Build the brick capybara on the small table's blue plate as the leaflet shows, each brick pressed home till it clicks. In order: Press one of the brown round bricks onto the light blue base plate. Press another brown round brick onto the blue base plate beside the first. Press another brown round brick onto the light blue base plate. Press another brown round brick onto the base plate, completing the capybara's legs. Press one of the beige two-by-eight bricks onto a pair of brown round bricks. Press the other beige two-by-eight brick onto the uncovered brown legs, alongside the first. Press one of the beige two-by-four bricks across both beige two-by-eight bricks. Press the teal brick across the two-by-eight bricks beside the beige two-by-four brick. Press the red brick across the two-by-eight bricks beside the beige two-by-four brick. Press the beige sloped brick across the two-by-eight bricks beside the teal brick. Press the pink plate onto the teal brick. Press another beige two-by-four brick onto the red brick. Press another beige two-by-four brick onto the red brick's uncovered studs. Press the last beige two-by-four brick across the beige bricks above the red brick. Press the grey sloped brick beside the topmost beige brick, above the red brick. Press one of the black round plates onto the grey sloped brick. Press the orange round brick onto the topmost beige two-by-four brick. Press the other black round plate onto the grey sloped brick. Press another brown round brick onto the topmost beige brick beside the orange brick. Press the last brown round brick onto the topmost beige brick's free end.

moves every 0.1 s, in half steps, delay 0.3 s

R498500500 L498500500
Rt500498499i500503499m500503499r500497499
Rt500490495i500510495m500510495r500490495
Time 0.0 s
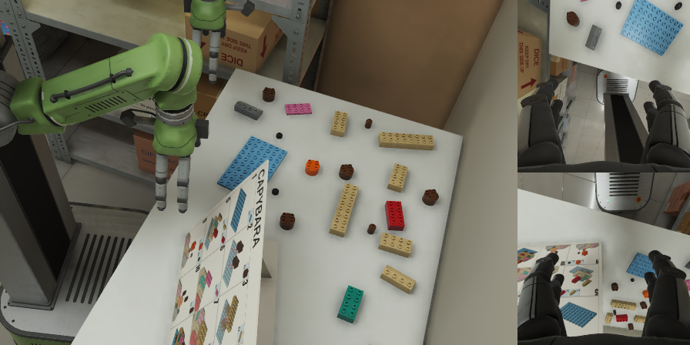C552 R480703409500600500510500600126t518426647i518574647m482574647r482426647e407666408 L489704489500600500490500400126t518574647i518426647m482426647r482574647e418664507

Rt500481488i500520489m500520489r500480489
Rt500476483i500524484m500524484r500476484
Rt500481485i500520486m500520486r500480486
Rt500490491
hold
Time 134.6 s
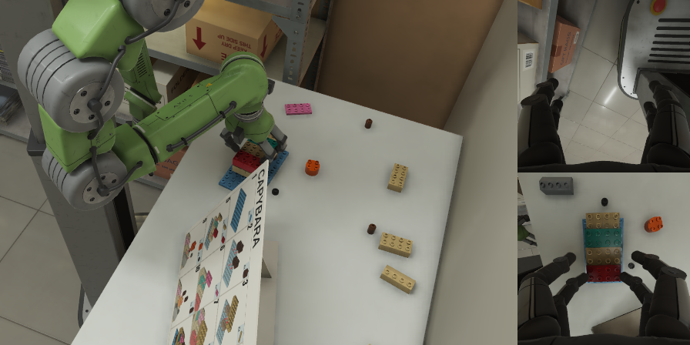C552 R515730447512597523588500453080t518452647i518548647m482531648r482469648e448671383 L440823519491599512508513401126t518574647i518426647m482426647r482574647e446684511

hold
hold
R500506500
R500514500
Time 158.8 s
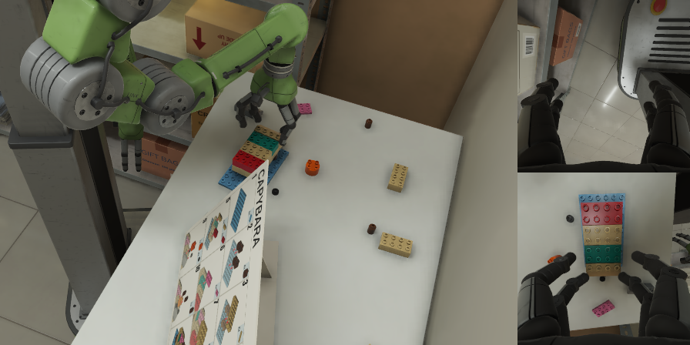C552 R522730462493599488412500548080t518452647i518548646m482529648r482469648e472664415 L431823522491599512507513401126t518574647i518426647m482426647r482574647e437684515

Rr500506499
hold
hold
R500508498
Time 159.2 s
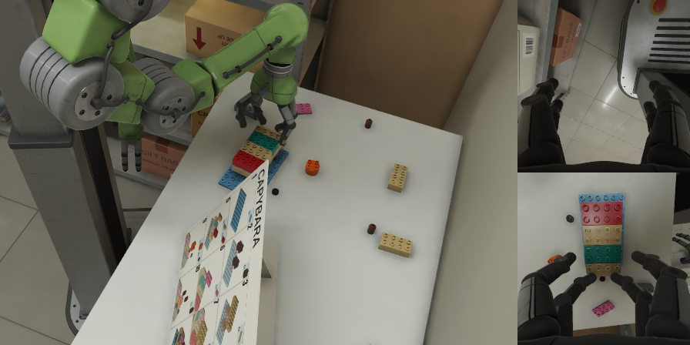C552 R522730462494599488412500548080t518452647i518548646m482517647r482481647e472664415 L431823522491599512508513401126t518574647i518426647m482426647r482574647e437684515

R500514498
R500514498
R500514496
R498514496
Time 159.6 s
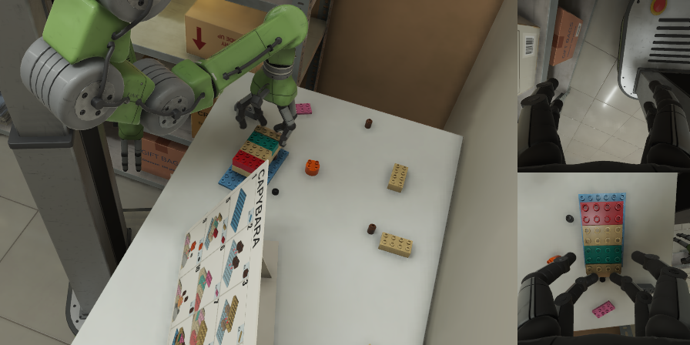C552 R522731462494599488412500548080t518452647i518548646m482517647r482483646e472664415 L431823522491599512508513401126t518574647i518426647m482426647r482574647e437684515

R496518494r500500501
R496524490
R494528490r500501502
R494526490m500501502r500501502
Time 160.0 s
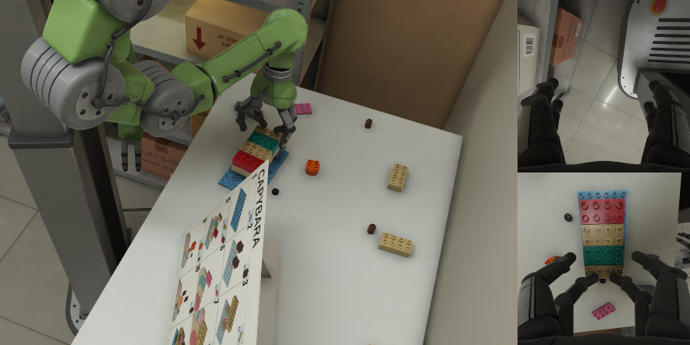C552 R522733462494599488412500548080t518452647i518548646m482516646r482484646e472665415 L431823522491599512508513401126t518574647i518426647m482426647r482574647e437684515

Rm500500502r500502502
Rm500499502
hold
R494522492t500503499i500497500m500513500r500486500
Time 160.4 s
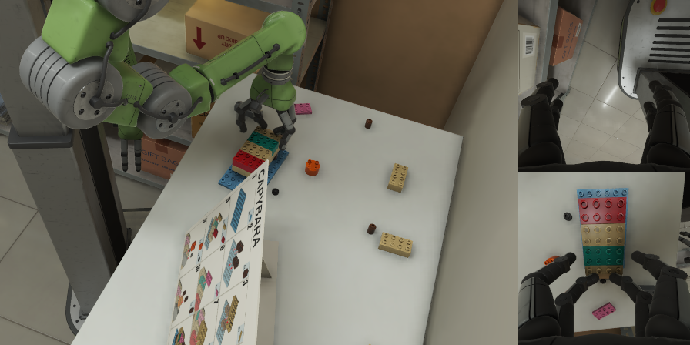C552 R522734462495599489412501548080t518452647i518548646m482516646r482484646e471666414 L431823522492599512508512401126t518574647i518426647m482426647r482574647e437684515

R496508494t500508499i500491500m500513500
R498492498t500512500i500487501m500513501
R502476502t500513500i500488500
R502464504500502502500t500511500i500488500
R506456516500514500500t500506499i500491499m500491498r500509498
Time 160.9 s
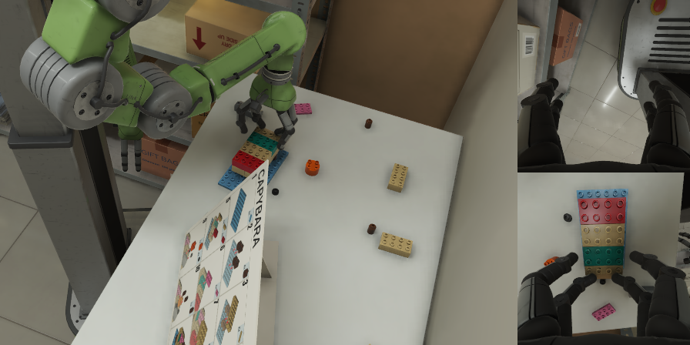C552 R522734461495599489412501548074t518455646i518545646m482520645r482481645e471666415 L431823522491599512508512401126t518574647i518426647m482426647r482574647e437684515

R516456532500526500500t500501500i500499500m500501500r500499500
R525476554500538502500t500501500i500498500m500499500r500501500
R535502570498548500500t500501501m500505501r500495501
R537516574500554500500
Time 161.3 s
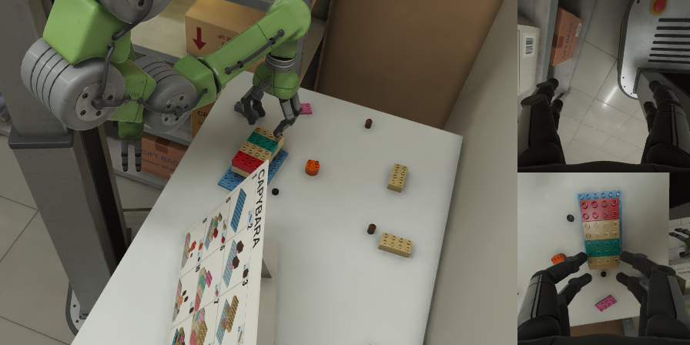C552 R523726464493599489416500554045t518470646i518530646m482525646r482475646e472663416 L431823522491599512508513401126t518574647i518426647m482426647r482574647e437684515

R537522574502554500500
R535526572502552500500
R533528570502552498500
R529532562502550498500
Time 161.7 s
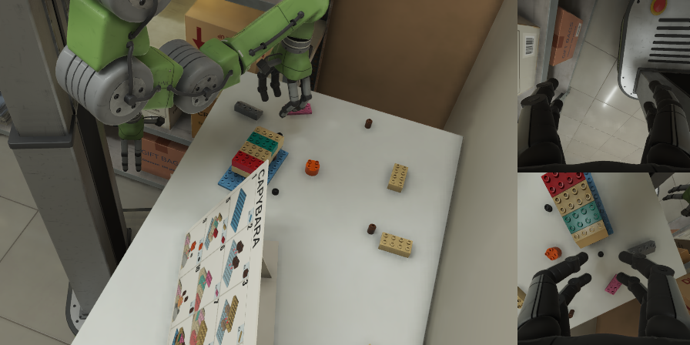C552 R530726479489599491441500581043t518470647i518530646m482528647r482472646e483664427 L431823522491599512507512401126t518574647i518426647m482426647r482574647e436684515

R523534552502544498500
R516532534502532498500
R508526516502522498500
R500516502
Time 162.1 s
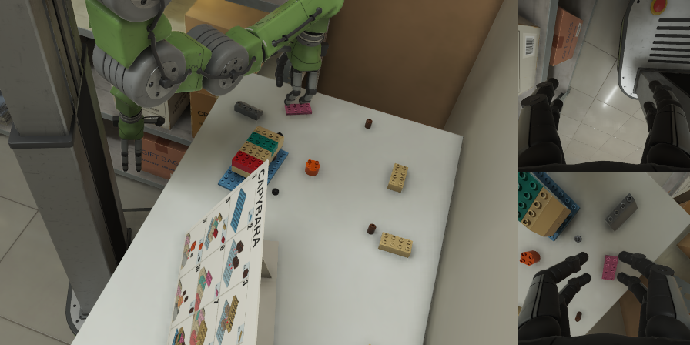C552 R537733494486599495475501597043t518470647i518529646m482529647r482471646e493665439 L431823523491599512507512401126t518574647i518426647m482426647r482574647e437684515

hold
R498500496502500500500
hold
R500502500
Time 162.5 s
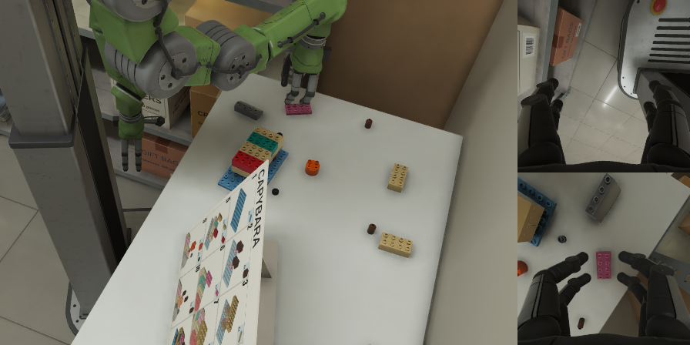C552 R539738498486599498488501599043t518470647i518529646m482529647r482471646e496665443 L431823523491599512507512401126t518574647i518426647m482426647r482574647e437684515

R500512500
R500524498
R500534498
R500540498
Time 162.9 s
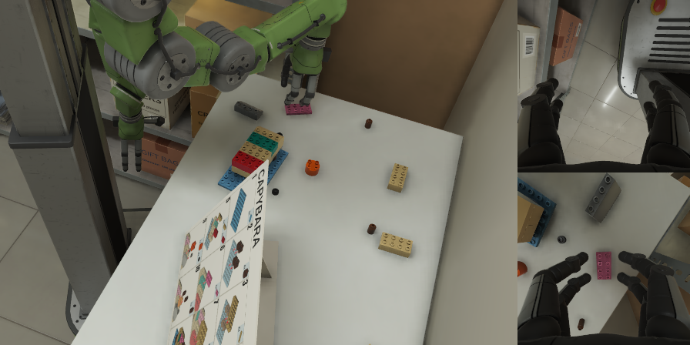C552 R539738498486599498488500599043t518470647i518529646m482529647r482471646e496666442 L431823522491599512507512401126t518574647i518426647m482426647r482574647e437684515

R500536498
R498528498
R498514498
R498504498
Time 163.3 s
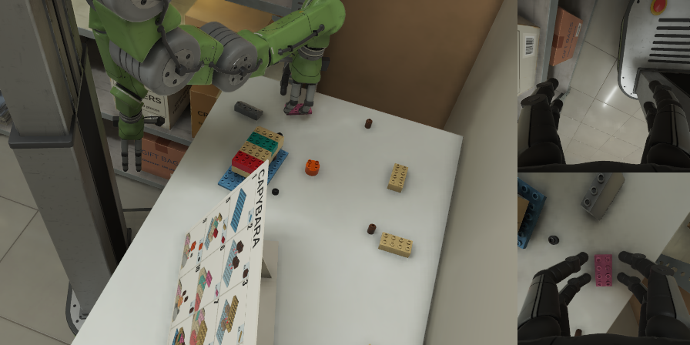C552 R539746498486599498488500599043t518470647i518529646m482529647r482471646e497667443 L431823523491599512507512401126t518574647i518426647m482426647r482574647e437684515

hold
hold
hold
hold
Rm500493502r500507502
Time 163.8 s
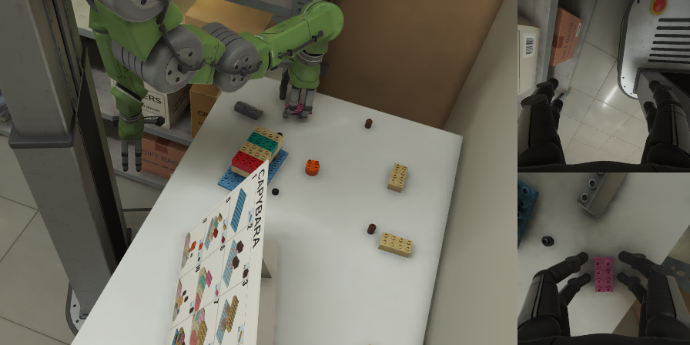C552 R539749498486599498488500599043t518470647i518529646m482529647r482471646e497667444 L431823523491599512507512401126t518574647i518426647m482426647r482574647e437684515

Rm500484496r500516496
hold
Rm500484495r500515495
Rm500485494r500515494
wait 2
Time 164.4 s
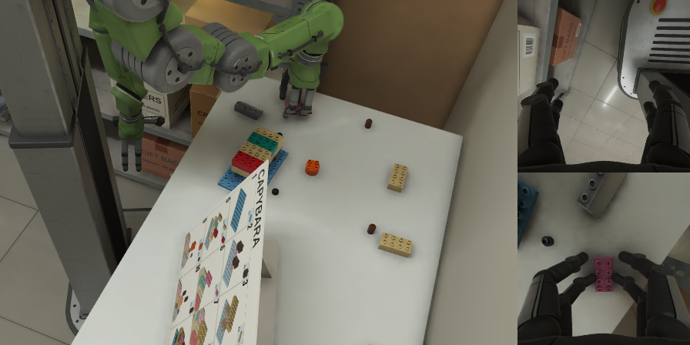C552 R539749498486599498488500599043t518470647i518529646m482518645r482482645e497667444 L431823523491599512507512401126t518574647i518426647m482426647r482574647e437684515

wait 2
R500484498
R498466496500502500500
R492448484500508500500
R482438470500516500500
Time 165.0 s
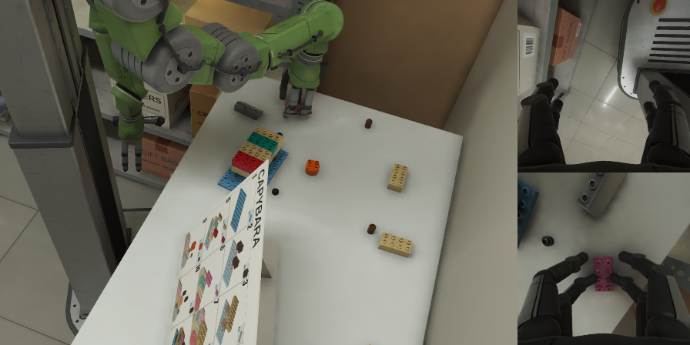C552 R539748498486599498488500599043t518470647i518529646m482517645r482482645e497667444 L431823523491599512507512401126t518574647i518426647m482426647r482574647e437684515

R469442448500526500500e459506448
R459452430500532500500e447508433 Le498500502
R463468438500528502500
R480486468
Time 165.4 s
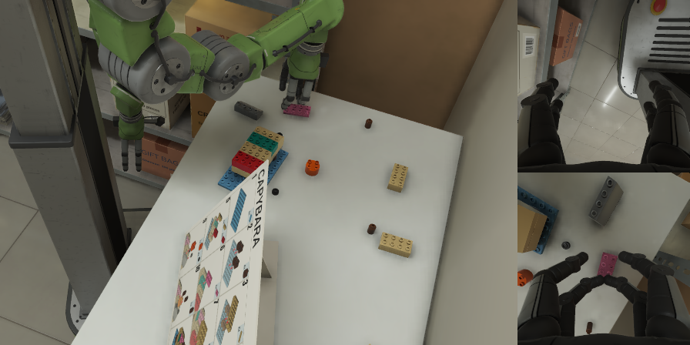C552 R537738495486599499495500600043t518470647i518529646m482506641r482493640e493668439 L431823523491599512507512401126t518574647i518426647m482426647r482574647e437684515

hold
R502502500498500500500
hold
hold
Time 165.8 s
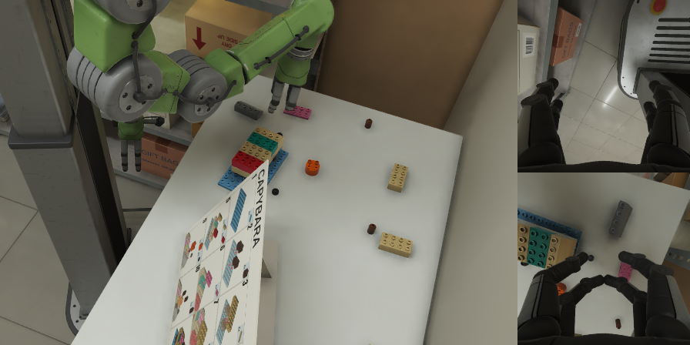C552 R530731484486599503512499599043t518470647i518529646m482506641r482493640e485670428 L431822522491599512508513401126t518574647i518426647m482426647r482574647e436684515

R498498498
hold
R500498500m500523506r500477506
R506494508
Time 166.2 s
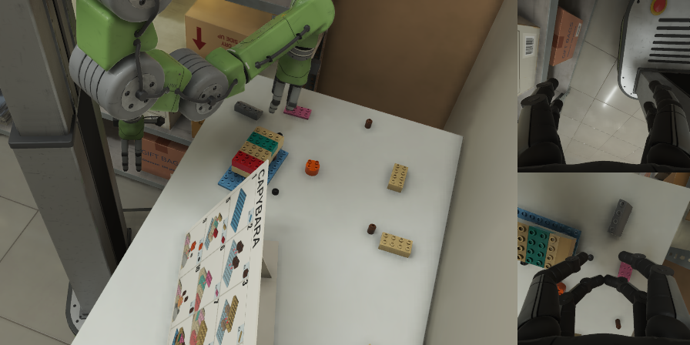C552 R531732484486599502512500599043t518470647i518529646m482506641r482493640e485670428 L431823523491599512508512401126t518574647i518426647m482426647r482574647e436684515

R512494518500504500500
R520502534500512500500
R527512546500518500500
R527520546500518500500
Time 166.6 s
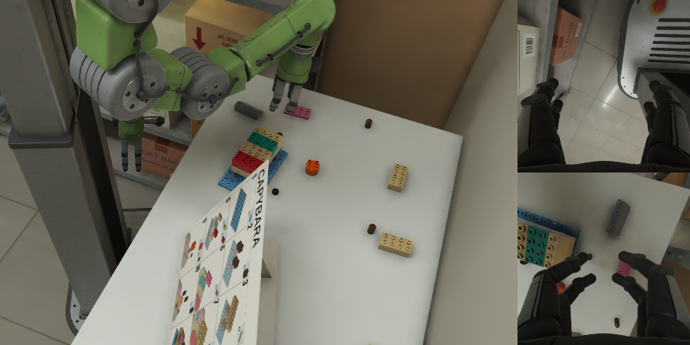C552 R532731485486599502513500599043t518470647i518529646m482524646r482476646e485669429 L431823522491599512508513401126t518574647i518426647m482426647r482574647e436684515

R524524540502518500500
R514524524502514500500
R506518510502508498500
R500508502502504498500
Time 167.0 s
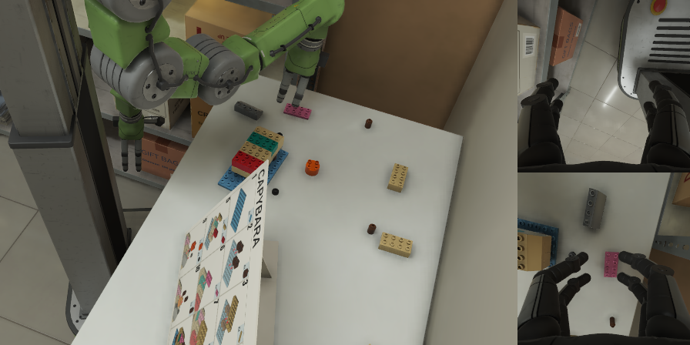C552 R537734495486599503525501597043t518470647i518529646m482529646r482471646e492668436 L431823523491599512507512401126t518574647i518426647m482426647r482574647e436684515

hold
R498500496
hold
hold
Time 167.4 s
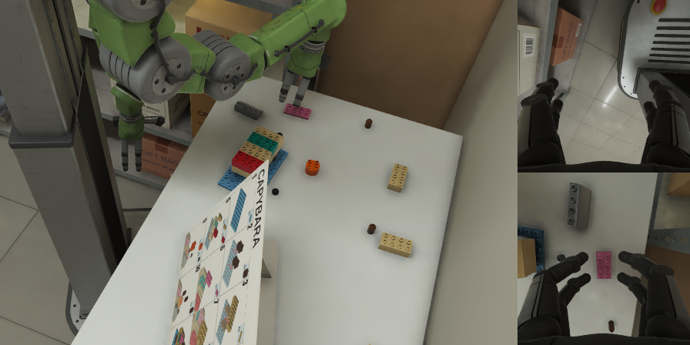C552 R539737498487599504531500595043t518470647i518529646m482529646r482471646e494668439 L431823523491599512508512401126t518574647i518426647m482426647r482574647e436684515

R500512500
R500526500
R500536500
R500540498500502500500
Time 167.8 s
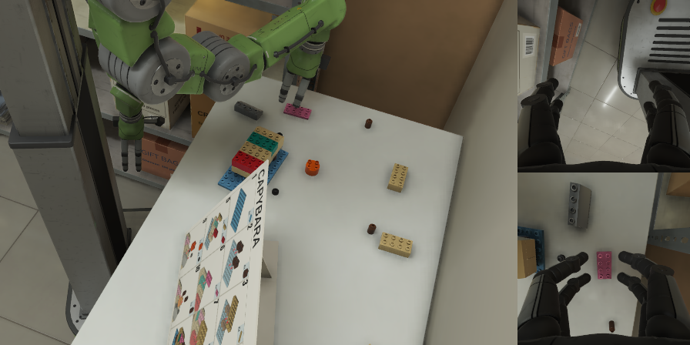C552 R539738498487599505531500595043t518470647i518529646m482529646r482471646e494668439 L431823523491599512507512401126t518574647i518426647m482426647r482574647e436684515

R500536498
R500526498500500500500
R500512498
R498504498
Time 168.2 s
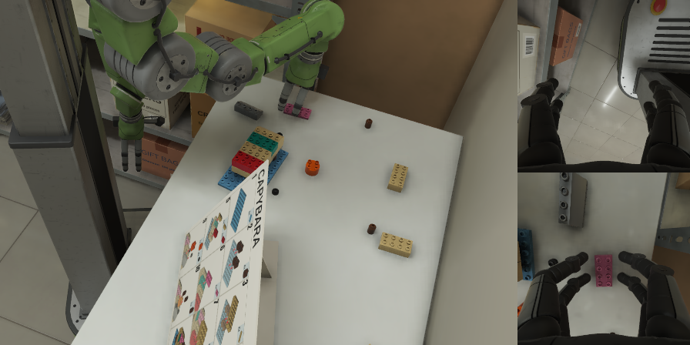C552 R539746498487599504531500595043t518470647i518529646m482529646r482471646e495669440 L431823523491599512508512401126t518574647i518426647m482426647r482574647e436684515

hold
hold
hold
hold
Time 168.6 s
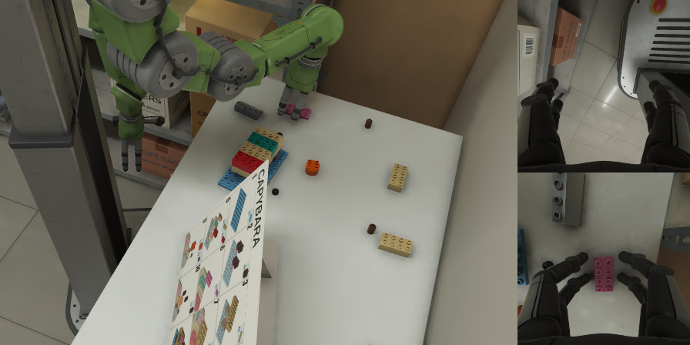C552 R539749498486599504531500595043t518470647i518529646m482529646r482471646e495670441 L431823523491599512508512401126t518574647i518426647m482426647r482574647e436684515

Rm500493502r500507502
Rm500484496r500516496
hold
Rm500485495r500515495
Rm500485494r500515494
hold
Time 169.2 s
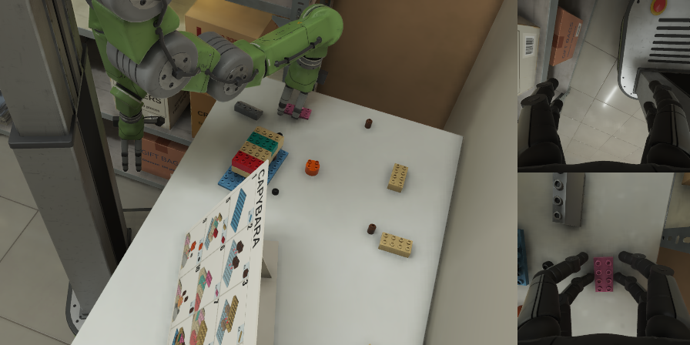C552 R539749498487599504531500595043t518470647i518529646m482520646r482480645e495670440 L431823523491599512508512401126t518574647i518426647m482426647r482574647e436684515

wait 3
R500484498
R498466496
R492448486500502500500
R482438470500506500500
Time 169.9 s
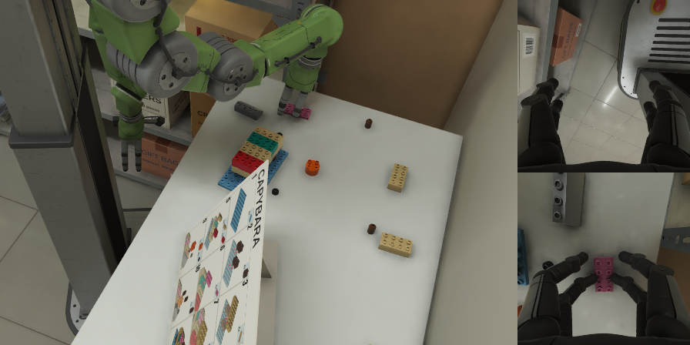C552 R539749498487599504531500595043t518470647i518529646m482517645r482482644e495670440 L431823523491599512508512401126t518574647i518426647m482426647r482574647e436684515

R469442450500508500500
R459452432500510500500
R453462423500510500500
R453468421498510502500
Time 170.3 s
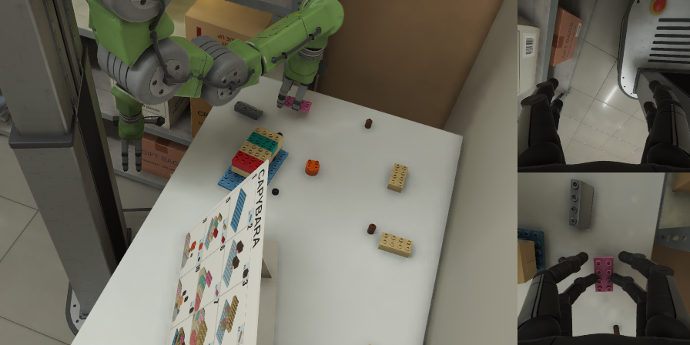C552 R538740496487599504532500595043t518470647i518529646m482517645r482482644e492670436 L431823523491599512508512401126t518574647i518426647m482426647r482574647e436684515

R453472419498510502500
R453478419498510502500
R455488426498510502500
R459496434498508502500
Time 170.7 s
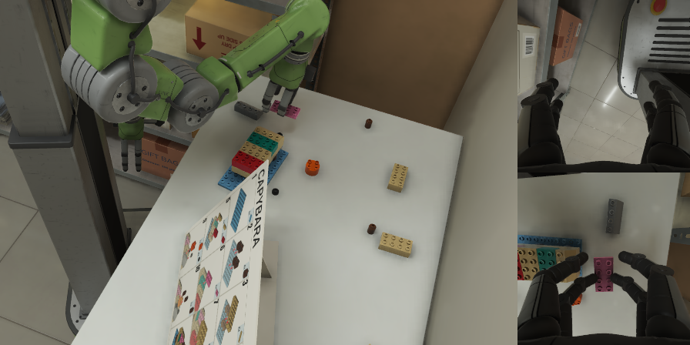C552 R528729479488599506540499592043t518470647i518529646m482517645r482482644e480672423 L431823522491599512508512401126t518574647i518426647m482426647r482574647e436684515

R473510454498506502500
R486520476498504500500e480496484
R494516492
hold
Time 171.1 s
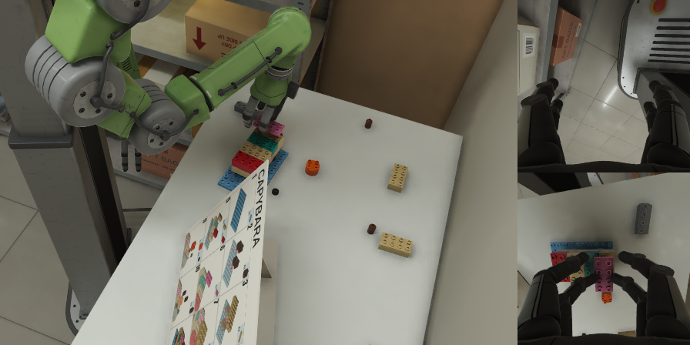C552 R518726463488599507547500588043t518470647i518529646m482517645r482482644e467672410 L431823522491599512508512401126t518574647i518426647m482426647r482574647e436684515

hold
hold
R500506496502500500500
R500514494
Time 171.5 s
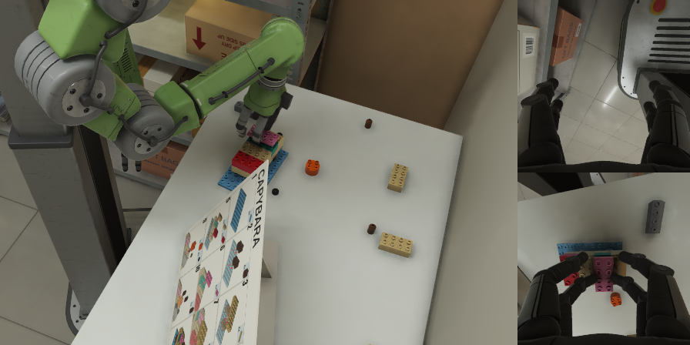C552 R516729460488599506548500588043t518470647i518529646m482517645r482482644e464672408 L431823522491599512507513401126t518574647i518426647m482426647r482574647e437684515

R500514494502498500500
R500508498
R500508500
R500510500
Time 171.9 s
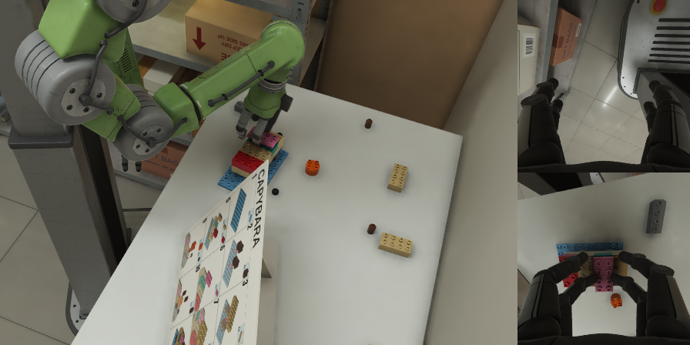C552 R516731460488599507548500588043t518470647i518529646m482517645r482482644e463672408 L431823522491599512508513401126t518574647i518426647m482426647r482574647e437684515

R498514498
R496520496
R494526494
R494530492
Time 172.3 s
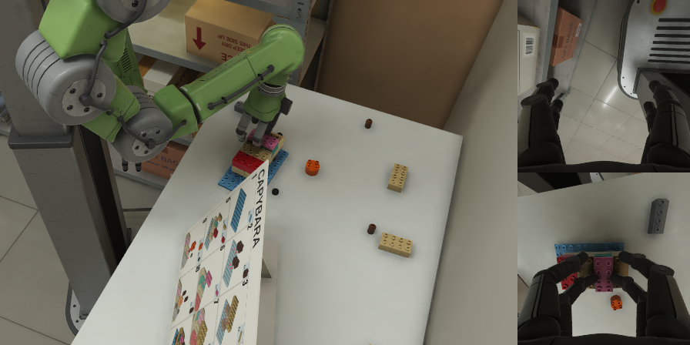C552 R516732460488599508547499588043t518470647i518529646m482517644r482482644e463673408 L431823522491599512508513401126t518574647i518426647m482426647r482574647e437684515

R494526494
hold
hold
R498510496m500492498r500508498
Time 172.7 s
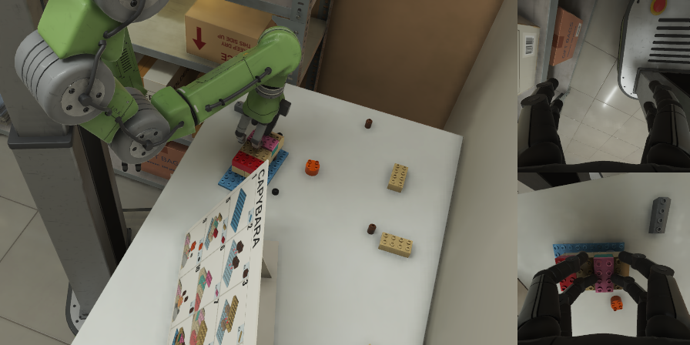C552 R516733460489599508547498588043t518470647i518529646m482518644r482482643e463673407 L431823522492599512508513401126t518574647i518426647m482426647r482574647e437684515

R502498500m500499500r500500501
R502496500t500499500i500501500m500501500r500499500
R502496500t500498500i500502500m500502500r500498500
R500494500t500497500i500503500m500503500r500497500
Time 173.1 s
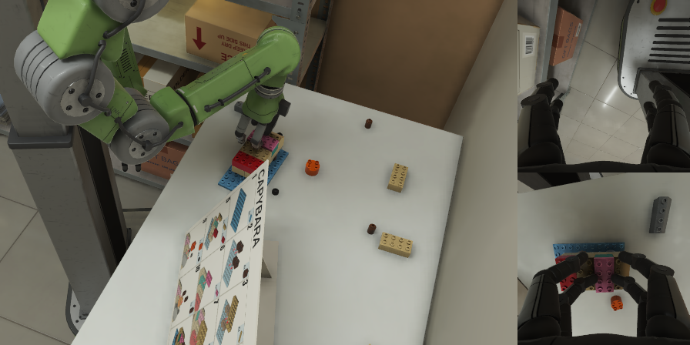C552 R516733459490599508547498588043t518470647i518529646m482519644r482483643e462673407 L431823522491599512508513401126t518574647i518426647m482426647r482574647e437684515

R500492500i500503500m500509501r500491501
R500478498t500499500i500501500m500510502r500490502
R504464498500498500500m500509502r500491502
R522456494500484500500m500506502r500494502
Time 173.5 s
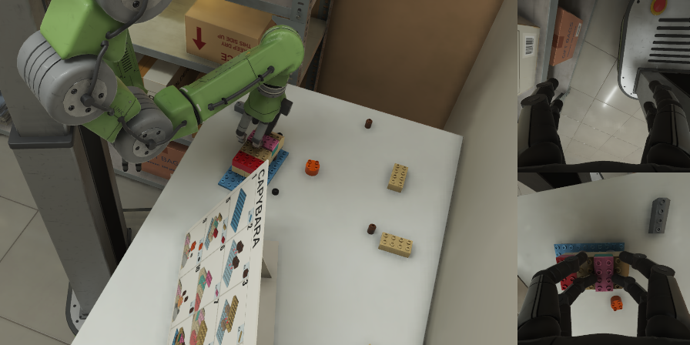C552 R516732460488599508547499588046t518469647i518531646m482520644r482481643e463673408 L431823522491599512508513401126t518574647i518426647m482426647r482574647e437684515

R546456489498468498500t500501500r500496501
R572470485498456496500
R590490481498448496500
R596504479498444496500
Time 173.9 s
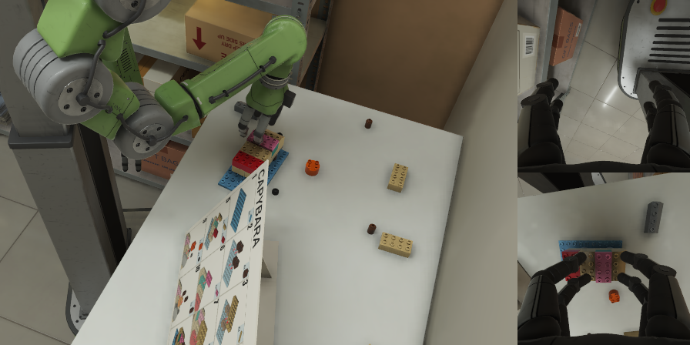C552 R518725459488599507543499590048t518468647i518532646m482530646r482471646e465671409 L431823522491599512508513401126t518574647i518426647m482426647r482574647e437684515

R596510479498442496500
R594512479500442494500
R594512477502442494500
R594512477502442494500
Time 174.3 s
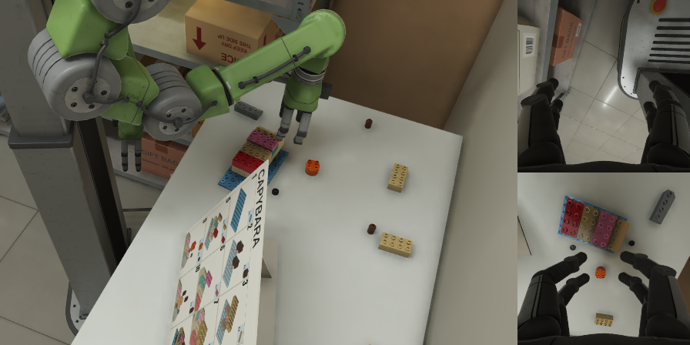C552 R536722455488599502507499600047t518468647i518532646m482531647r482469646e477667416 L431823522491599512507513401126t518574647i518426647m482426647r482574647e437684515

R596514477500442492500
R596514479502442492500
R594514479502444494500
R594514479502444494500
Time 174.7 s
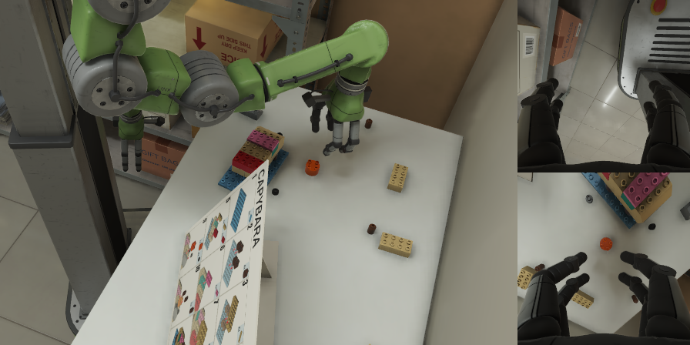C552 R557725450491600498464499593047t518468647i518532646m482531647r482469646e492664421 L431823522491599512507513401126t518574647i518426647m482426647r482574647e437684515

R592516479504444494500e574470507
R584520481504446494500
R574524483504452494500
R550526489502464496500
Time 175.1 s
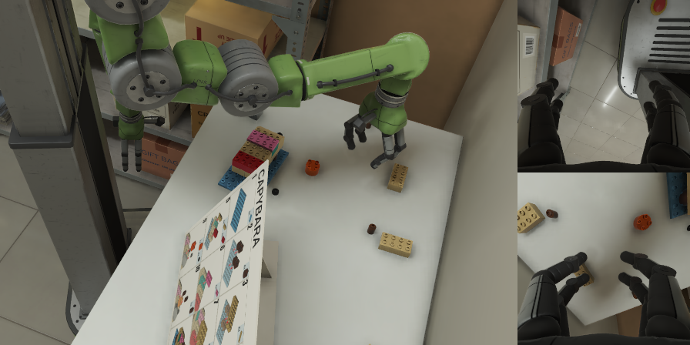C552 R578728445495600496428499570047t518468647i518532646m482531647r482469646e508659424 L431823522491599512507513401126t518574647i518426647m482426647r482574647e437684515

R524524494502476496500
R506516498502488496500
hold
hold
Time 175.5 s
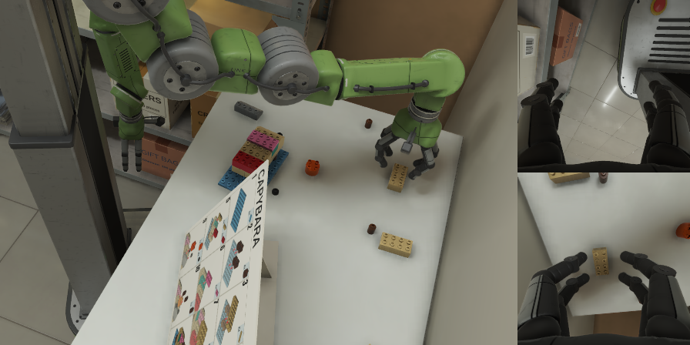C552 R594733442498600498409499541047t518468647i518532646m482531647r482469646e523653424 L431823522491599512507513401126t518574647i518426647m482426647r482574647e437684515

hold
R500512502t500502500i500498500m500498500r500502501
R502526502t500504499i500496500m500496499r500504500
R500536500t500508498i500490498m500489498r500510498
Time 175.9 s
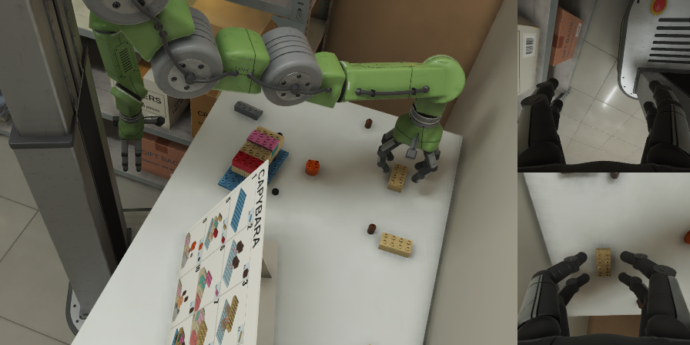C552 R595735442499600499407500536047t518468647i518532646m482531647r482469646e523654424 L431823522491599512508513401126t518574647i518426647m482426647r482574647e437684515

R498538500t500502500i500498500m500498500r500502500
R498534500t500498501m500502501r500498501
R498526500i500504501
R498514498t500498500
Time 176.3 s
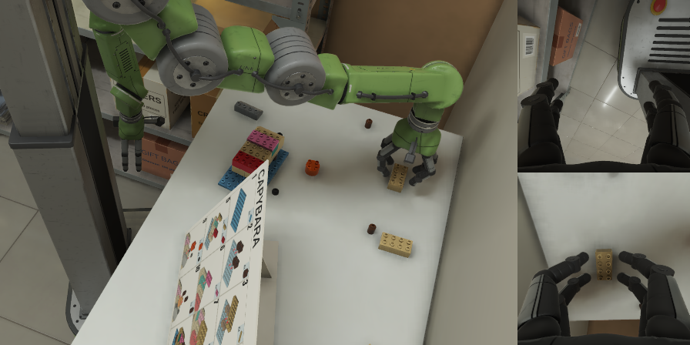C552 R596740442499600499407500536039t518472646i518528646m482527646r482473646e525654425 L431823522491599512507513401126t518574647i518426647m482426647r482574647e437684515

Rr500499500
hold
hold
hold
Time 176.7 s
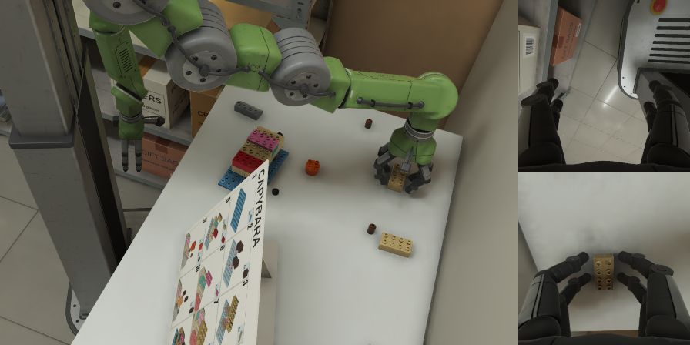C552 R596746442499600498407500536042t518471647i518529646m482528647r482471647e527654425 L431823522491599512507513401126t518574647i518426647m482426647r482574647e437684515

hold
Rm500493501r500508501
Rm500484496r500516496
Rr500516496
Rm500485495r500515495
Rm500485494r500515494
Rr500515494
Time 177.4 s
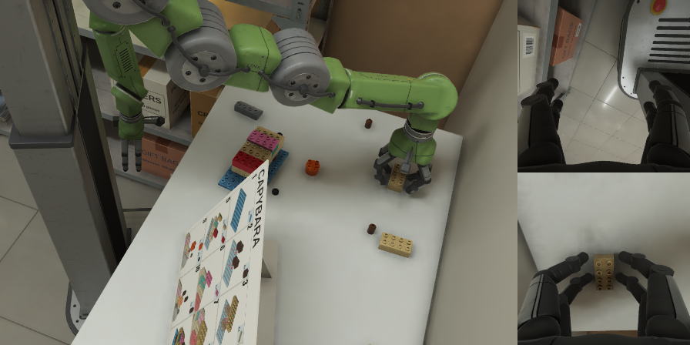C552 R596746442499600499407500536042t518471646i518529646m482526647r482474647e527655425 L431823522491599512507513401126t518574647i518426647m482426647r482574647e437684515

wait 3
R498484500
R494466500
R480446498
R456438498500502500500
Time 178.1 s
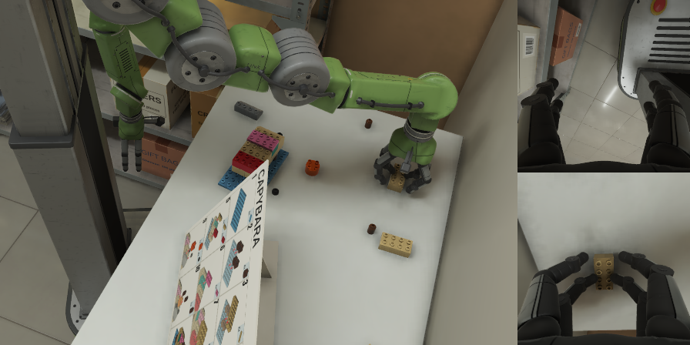C552 R596746442500600499407500536042t518471646i518529646m482518645r482483645e527655425 L431823522491599512507513401126t518574647i518426647m482426647r482574647e437684515

R428444495500504500500
R410458493500504500500
R402470495500504502500e408514483
R400476495500504502500 Le498500500
